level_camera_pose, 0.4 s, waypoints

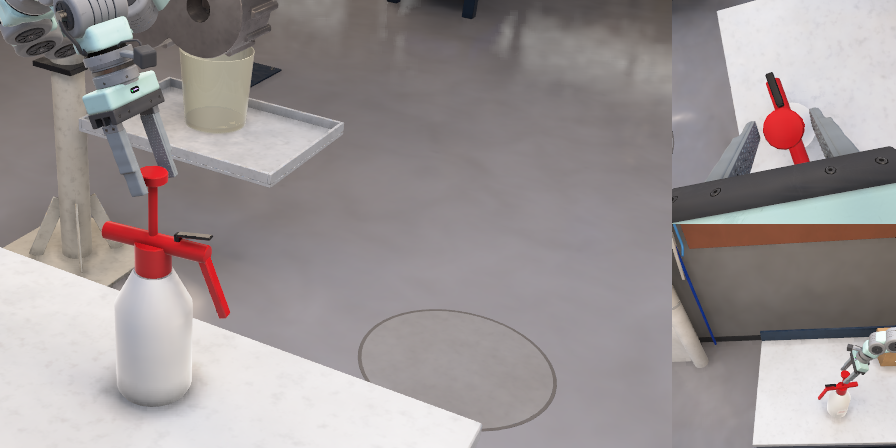R -214 603 1222, 36 92 -18, -44 0 -90, 63. Base. Camera 977, 4 47 88, 100 -8 0
R447651555536592482456500410063 B500500500

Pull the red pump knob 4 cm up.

R443641557536592482456500410110
